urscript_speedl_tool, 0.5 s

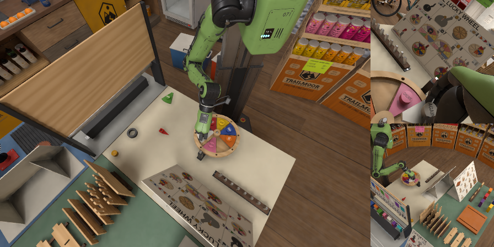R 45 738 326, -3 100 -1, -30 -2 -95, 23, tips 16 26 124, 24 62 125, 7 64 125, -10 43 56. Base. Camera 849, -6 89 46, 100 6 0

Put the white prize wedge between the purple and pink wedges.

speedl(in_tool([0.000, -0.001, 0.035, 0.01, 0.03, 0.02]), a=5)
rq_move(234)
set_thumb([0.000, 0.000, 0.000])
set_index([0.000, 0.000, 0.000])
set_middle([0.000, 0.000, 0.000])
set_ring([0.000, 0.000, 0.000])
set_base([0.000, 0.000, 0.000])
